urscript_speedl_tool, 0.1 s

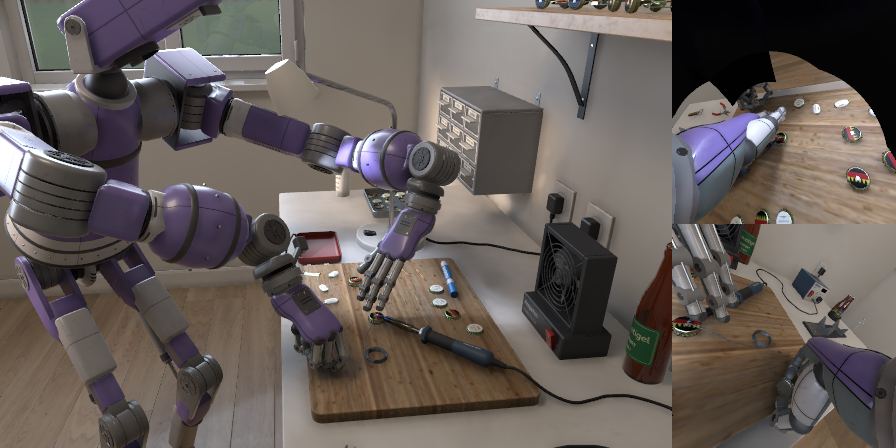R -31 543 687, 0 100 0, 75 0 -67, 14, tips 17 26 106, 17 67 107, 6 44 67, -10 41 59. L 117 485 858, 15 98 15, 68 -21 70, 30, tips 56 -103 75, 27 -144 97, 4 -153 102, -17 -145 97. Camera 1316, 0 40 92, 100 1 0

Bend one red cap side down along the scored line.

speedl(in_tool([0.000, 0.000, -0.041, 0.00, 0.00, 0.00]), a=5) # right
rq_move(227) # right
set_thumb([0.000, 0.000, 0.000]) # right
set_index([0.000, 0.000, 0.000]) # right
set_middle([0.000, 0.000, 0.000]) # right
set_ring([0.000, 0.000, 0.000]) # right
speedl(in_tool([0.000, 0.000, 0.000, 0.00, 0.00, 0.00]), a=5) # left
rq_move(176) # left
set_thumb([0.000, 0.000, 0.000]) # left
set_index([0.000, 0.000, 0.000]) # left
set_middle([0.000, 0.000, 0.000]) # left
set_ring([0.000, 0.000, 0.000]) # left
